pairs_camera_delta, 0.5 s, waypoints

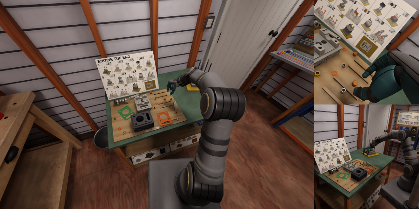R 82 -83 750, -23 73 65, -45 -67 59, 13, tips 13 21 104, 13 58 105, 5 37 62. Base. Camera 656, 0 -65 -76

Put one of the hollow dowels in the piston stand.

position x=-81 y=-2 z=+99 rotation rx=-1.9 ry=-7.8 rz=-2.5 thumb thumb_x=+0 thumb_y=+0 thumb_z=+0 index index_x=+0 index_y=+0 index_z=+0 middle middle_x=+0 middle_y=+0 middle_z=+0
